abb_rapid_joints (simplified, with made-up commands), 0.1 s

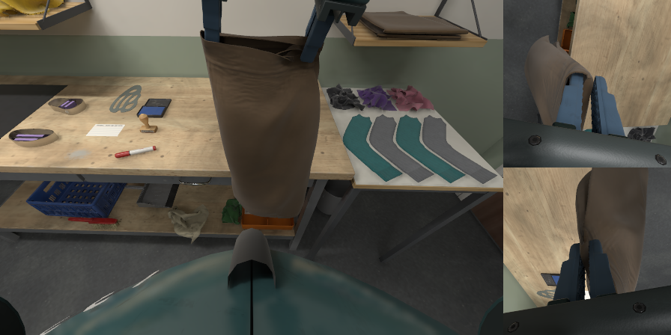R joints 129 33 -97 98 -69 85 157, 459 -90 1063, 30 13 -95, -95 3 -30, 7. L joints 137 16 -105 87 115 -94 -26, 457 57 1086, 30 15 -94, 95 -5 30, 10. Torso joints 504. Base. Head 0 49. Camera 108 0 1183, 66 0 -75, 0 -100 0
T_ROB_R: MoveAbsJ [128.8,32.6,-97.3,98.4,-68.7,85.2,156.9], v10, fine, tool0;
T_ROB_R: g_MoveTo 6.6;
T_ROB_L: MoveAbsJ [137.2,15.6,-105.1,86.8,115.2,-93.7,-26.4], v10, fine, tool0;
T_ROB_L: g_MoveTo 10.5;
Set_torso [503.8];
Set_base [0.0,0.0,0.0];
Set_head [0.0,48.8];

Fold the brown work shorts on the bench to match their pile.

T_ROB_R: MoveAbsJ [126.0,33.3,-99.4,102.2,-71.3,81.9,158.9], v200, fine, tool0;
T_ROB_R: g_MoveTo 5.6;
T_ROB_L: MoveAbsJ [134.3,17.0,-106.3,91.8,113.3,-89.9,-23.3], v300, fine, tool0;
T_ROB_L: g_MoveTo 5.5;
Set_base [0.1,0.0,0.0];
Set_head [0.1,48.7];
